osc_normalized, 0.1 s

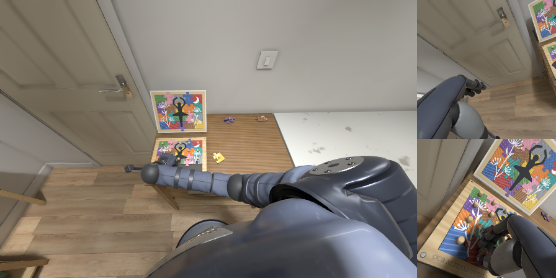R 484 20 31, 3 0 -100, 86 -51 3, 9, tips 15 34 125, 24 57 126, 7 58 126, -10 40 64, -21 39 58. L 351 356 385, 0 0 -100, -100 0 0, 96, tips 15 12 123, 21 -106 124, 4 -106 125, -13 -107 122, -28 -104 102. Base. Head -26 54. Camera 116 -32 698, 53 -26 -81, -44 -90 0

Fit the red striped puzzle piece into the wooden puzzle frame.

[-0.001, -0.002, 0.006, 0.000, 0.000, 0.000, 0.66, 0.000, -0.013, 0.000, 0.000, 0.012, 0.000, 0.000, 0.012, 0.000, 0.000, 0.000, 0.000, 0.000, 0.000, 0.000, 0.000, 0.000, 0.000, 0.000, 0.000, 0.000, -1.00, 0.000, 0.000, 0.000, 0.000, 0.000, 0.000, 0.000, 0.000, 0.000, 0.000, 0.000, 0.000, 0.000, 0.000, 0.000, 0.000, 0.000, 0.000, 0.000, 0.000]
